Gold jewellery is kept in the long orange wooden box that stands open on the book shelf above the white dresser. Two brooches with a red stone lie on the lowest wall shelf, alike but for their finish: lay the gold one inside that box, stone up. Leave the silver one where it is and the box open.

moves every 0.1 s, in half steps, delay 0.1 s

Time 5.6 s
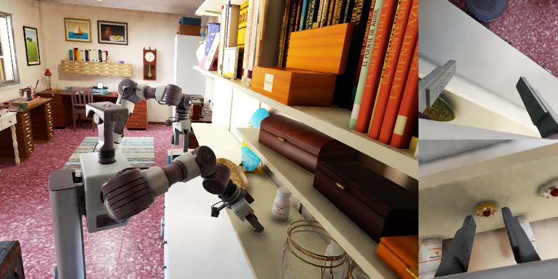C517 R548634449564575515479500598044e455583399 L470616583500600500454500589104e406550590

R501504502
hold
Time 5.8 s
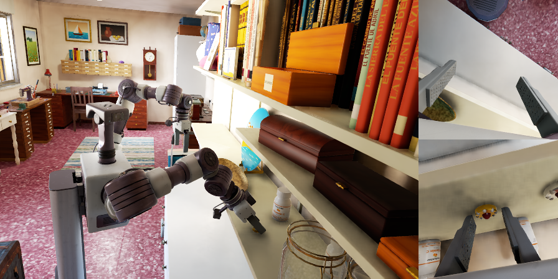C517 R549635449565575514479500598044e456584399 L470616583500600500454500589104e406550590

hold
R497498502500500500480
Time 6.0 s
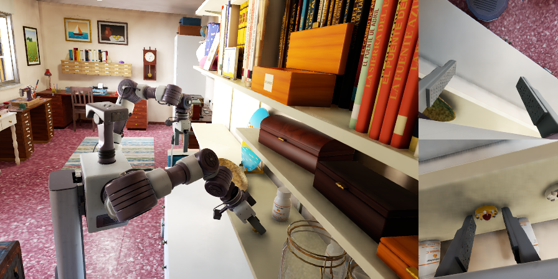C517 R549636449565575514479500598044e457584399 L470616583500600500454500589104e406550590

hold
hold
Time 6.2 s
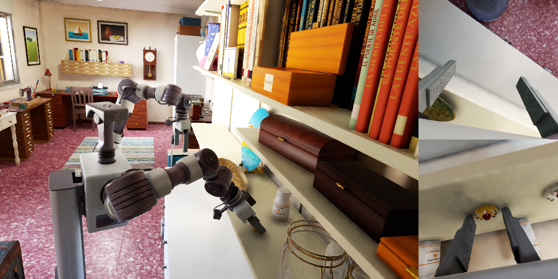C517 R549636449565575514479500598042e457584399 L470616583500600500454500589104e406550590

hold
hold
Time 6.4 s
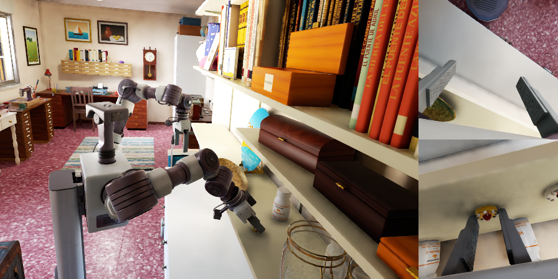C517 R549636449565575514479500598033e457584399 L470616583500600500454500589104e406550590

hold
hold
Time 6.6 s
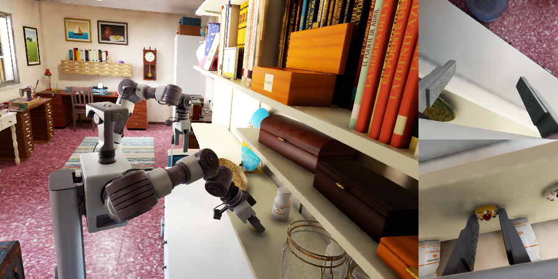C517 R549636449565575514479500598032e457584399 L470616583500600500454500589104e406550590

hold
hold
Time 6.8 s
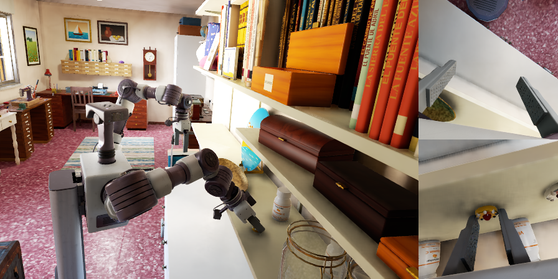C517 R549636449565575514479500598032e457584399 L470616583500600500454500589104e406550590

hold
hold
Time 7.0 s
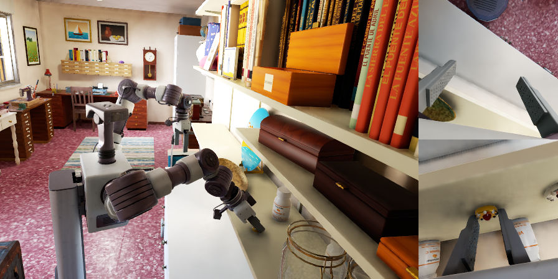C517 R549636449565575514479500598031e457584399 L470616583500600500454500589104e406550590

hold
R497498499
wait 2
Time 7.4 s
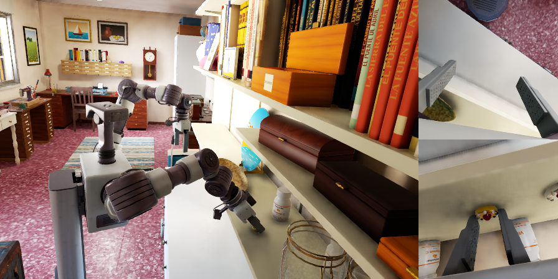C517 R549636449565575514479500598031e457584399 L470616583500600500454500589104e406550590

hold
R490480499
R482462496
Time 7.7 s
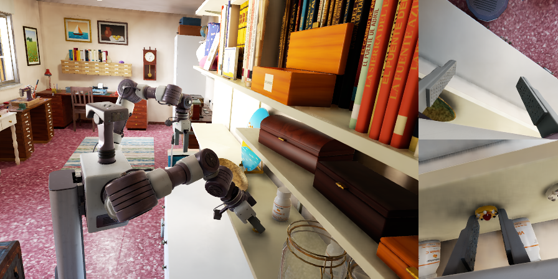C517 R549636449565575514479500598031e457584399 L470616583500600500454500589104e406550590

R468448488500498496500
R453444478502494492500
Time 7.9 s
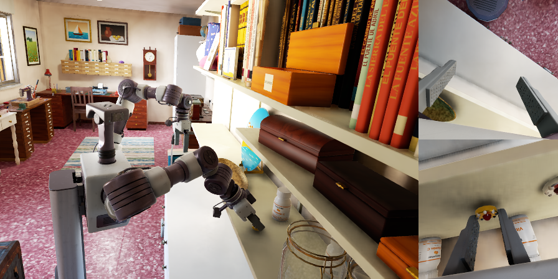C517 R548632448565575514479500598031e455582399 L470616583500600500454500589104e406550590

R439440465503492489500
R431436454505490488500
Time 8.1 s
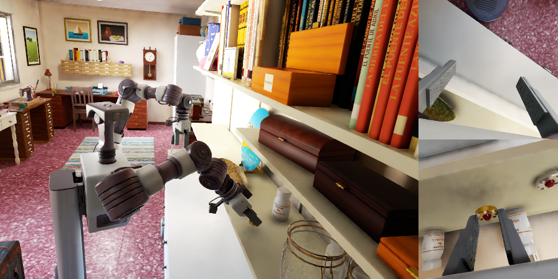C517 R544627446567573516477500597031e449584397 L470616583500600500454500589104e406550590

R433428451506488485500
R441420453506486485500
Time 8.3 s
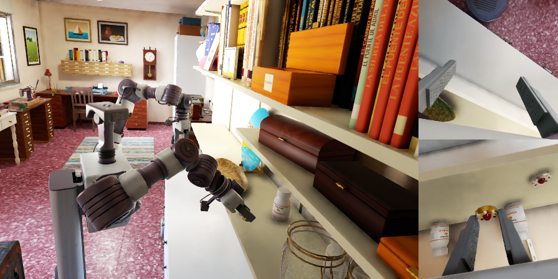C517 R537620442569569519473500596031e441588392 L470616583500600500454500589104e406550590

R453412453505486484500e434516489
R463406454505486484500e443504497
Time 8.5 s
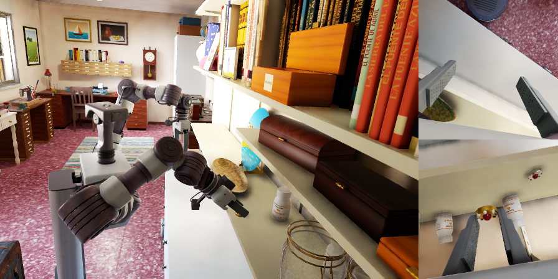C517 R531613437572565524469499595031e434592389 L470616582500600500454500589104e406550590

R470400455505488484500e458496503
R473398456507488484500e470488508
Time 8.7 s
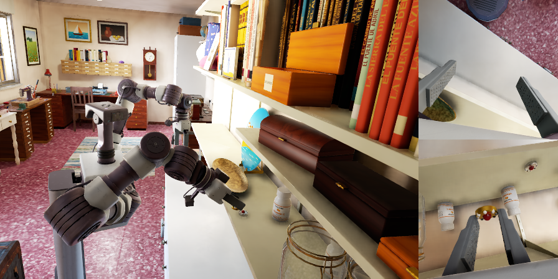C517 R528603432574560529464499593031e427593389 L470616583500600500454500589104e407550590

R479398454507488484500
R483398454507488484500
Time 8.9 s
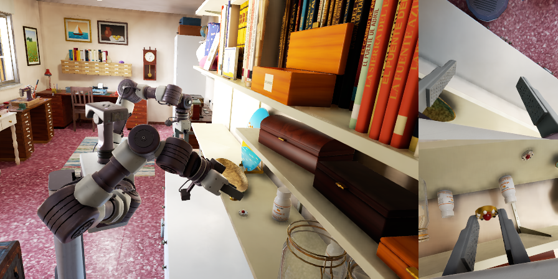C517 R525593427576556534460499592031e424592390 L470616583500600500454500589104e407550590

R488396454507488484500
R492396457507490484500
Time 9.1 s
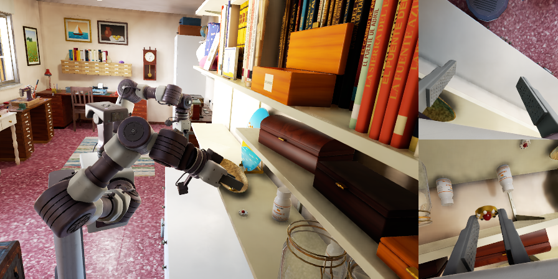C517 R524583422577551539456499590031e422589392 L470616583500600500454500589104e407550590

R496396456507492484500
R498394460507492484500
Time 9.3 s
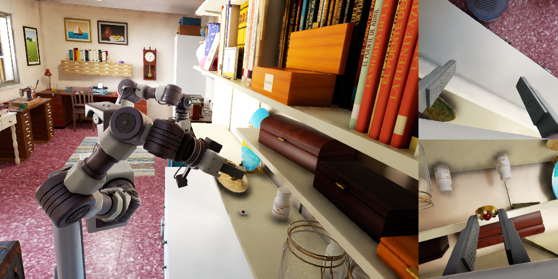C517 R523572417578545543452499588031e422584394 L470616582500600500454500589104e407550590

R499392462509492483500
R500392463509494483500
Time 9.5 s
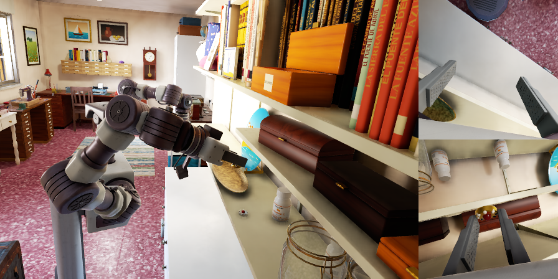C517 R523562413579540547449500586031e423577399 L470616583500600500454500589104e407550590

R502390467511496482500
R502392471512496484500
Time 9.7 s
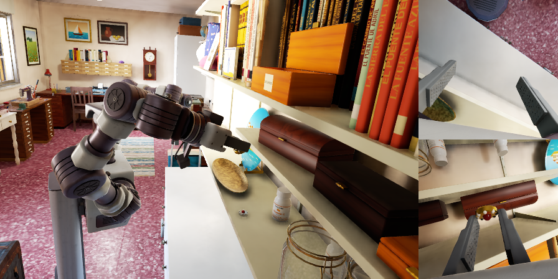C517 R523551409579534550447500585031e427570404 L470616583500600500454500589104e407550590

R501398474510496485500
R500410479508498486500
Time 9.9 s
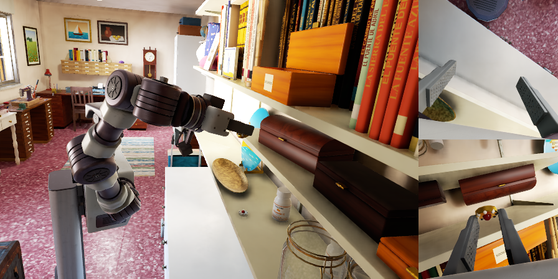C517 R523540406580528553445500584031e433565410 L470616583500600500454500589104e407550590

R501432486508498489500
R499454489507498492500
